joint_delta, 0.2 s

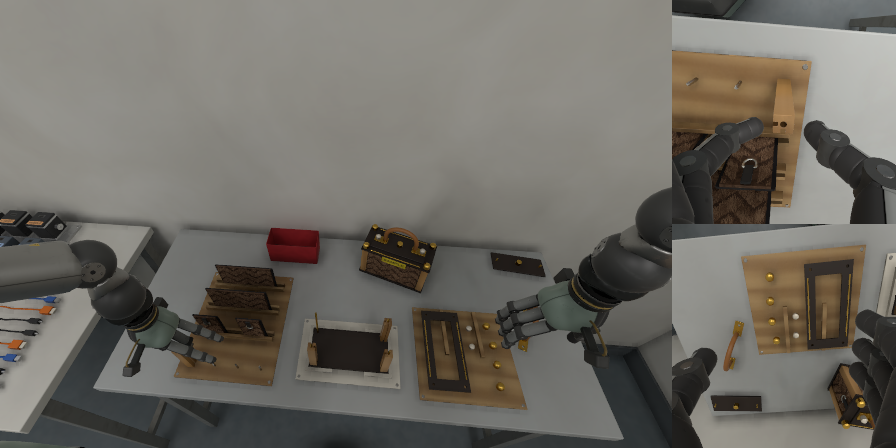R joints 117 69 -130 127 -72 -2 55, 392 -346 270, 1 1 -100, 0 100 1, 108, tips 0 -64 145, 23 62 147, 0 62 147, -23 62 147. L joints 84 75 -122 115 -56 -17 36, 354 399 122, 0 0 -100, 0 100 0, 31, tips 0 25 145, 23 -101 131, 0 -24 146, -23 -102 129. Torso joints 930. Base. Camera 132 7 830, 66 6 -75, 9 -100 0

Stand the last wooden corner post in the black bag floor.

R500500500500500500500501t500500500i500500500m500500500r500500500 L471482495476535493489501t500500500i500498498m500500500r500500500 B500500500
